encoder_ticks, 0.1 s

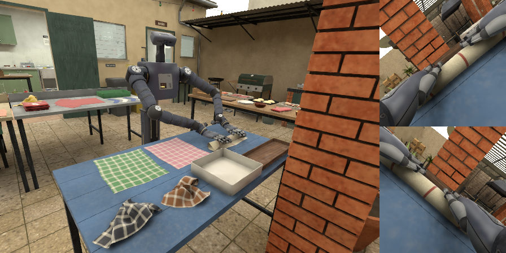R joints 51 4 -97 71 -18 -57 98, 588 113 -16, 47 13 -88, 85 21 48, 28, tips 55 105 73, 27 143 97, 4 153 102, -18 145 98, -40 123 85. L joints 37 57 -76 92 -34 -28 108, 583 289 -15, 47 -8 -88, -87 13 -48, 28, tips 55 -105 73, 27 -143 96, 4 -153 102, -17 -145 97, -40 -122 86. Torso joints 723. Base. Camera 1330 -852 529, -70 64 -32, 67 74 4
2633,2088,947,2855,1840,1402,3168,28,55,105,73,27,143,97,4,153,102,-18,145,98,-40,123,85,2465,2694,1180,3095,1655,1726,3276,28,55,-105,73,27,-143,96,4,-153,102,-17,-145,97,-40,-122,86,723,0,0,2048

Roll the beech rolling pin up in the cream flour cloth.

2639,2070,952,2805,1856,1432,3157,32,57,101,77,27,143,97,4,153,102,-18,145,98,-40,123,85,2481,2673,1178,3057,1672,1745,3262,30,56,-103,76,27,-143,97,4,-152,102,-17,-145,97,-40,-124,84,723,0,0,2048
